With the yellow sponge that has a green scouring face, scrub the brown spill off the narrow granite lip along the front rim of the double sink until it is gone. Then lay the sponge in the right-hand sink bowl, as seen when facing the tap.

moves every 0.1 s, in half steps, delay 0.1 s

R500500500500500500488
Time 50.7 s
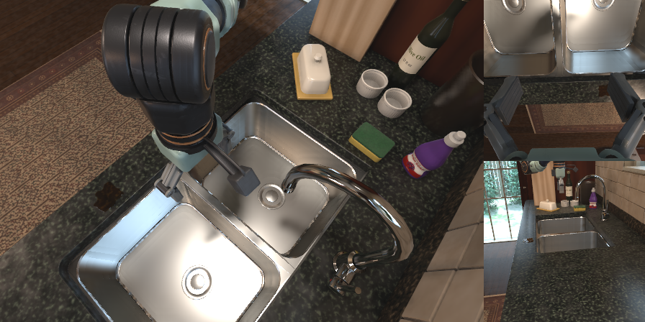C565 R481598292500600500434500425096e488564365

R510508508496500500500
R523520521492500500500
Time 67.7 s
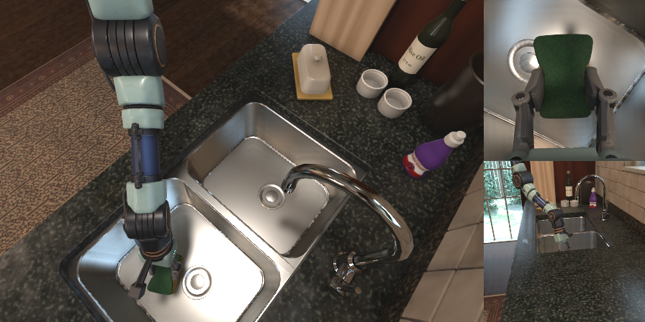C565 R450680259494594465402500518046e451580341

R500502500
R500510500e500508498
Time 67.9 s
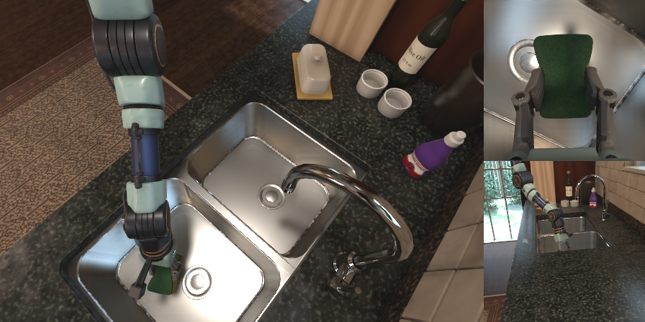C565 R450680259494594465402500518046e451580341

R500524500e500524498
R500540500e500536496
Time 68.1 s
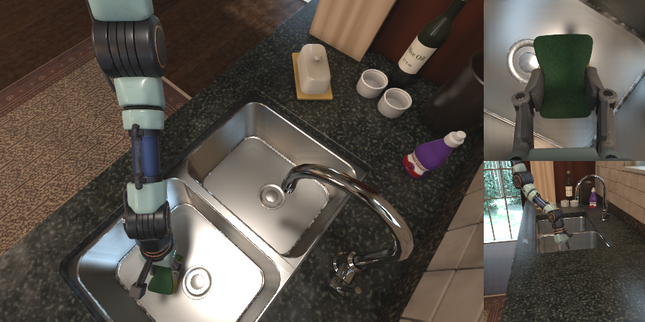C565 R450683259494594465402500518046e451582340

R500552500e500538488
R500550498e500538488
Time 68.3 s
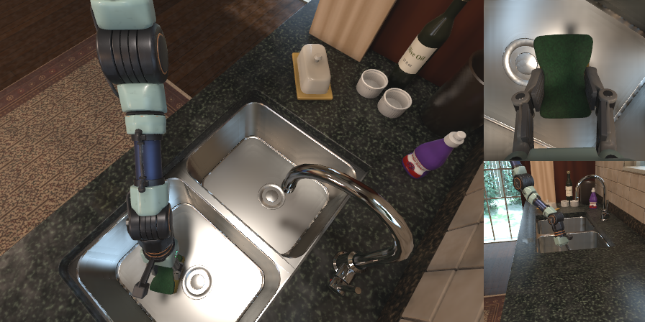C565 R450688259494594465402500518046e451586339

R500546500e500540494
R500542502e500542502
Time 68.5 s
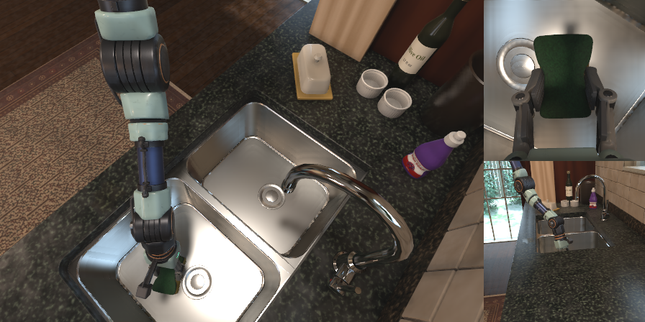C565 R450693259494594465402500518046e451590338

R500540502e500544502
R500538500e500542502
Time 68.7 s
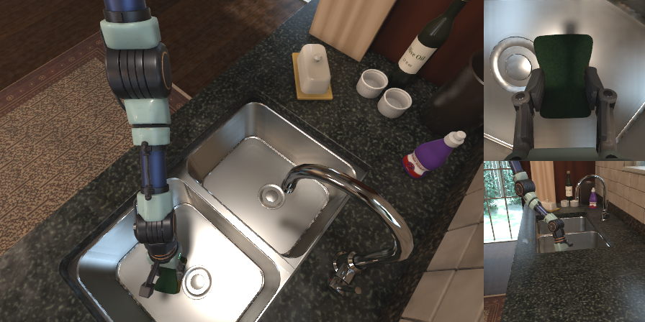C565 R450697259494594465402500518046e451594339

R500538500e500544502
R500530500e500548512
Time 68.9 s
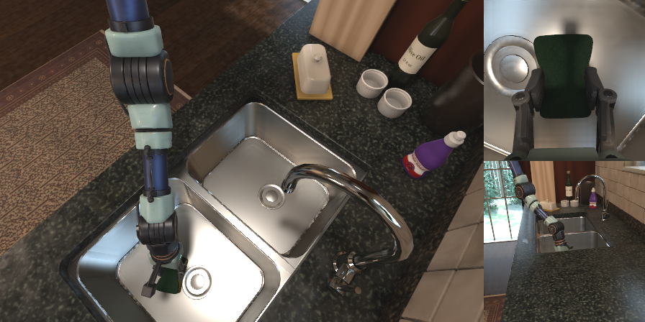C565 R450700259494594465402500518046e451596339

Re500534514
hold
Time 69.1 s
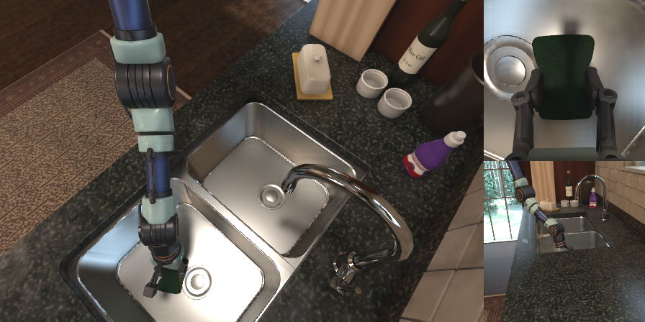C565 R450703259494594465402500518046e451603341

hold
hold
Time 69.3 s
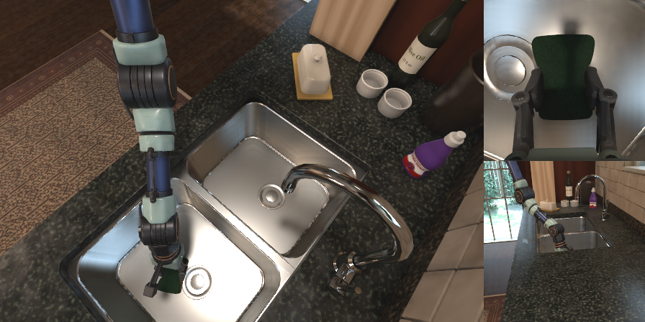C565 R450702259494594465402500518046e451603341

hold
R500504500500500500534
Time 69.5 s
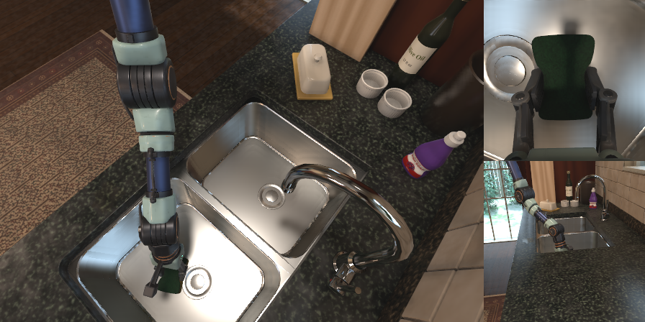C565 R450702259494594465402500518046e451603341

hold
hold
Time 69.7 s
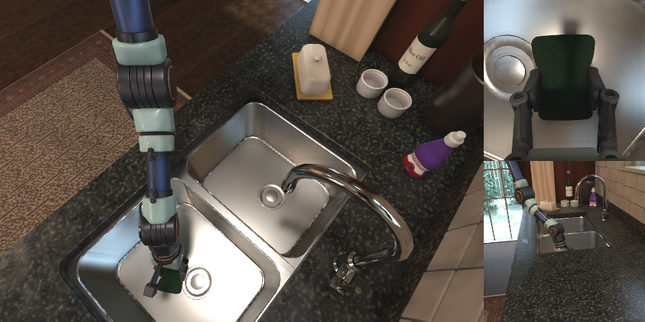C565 R450703259494594465402500518054e451603341

hold
hold
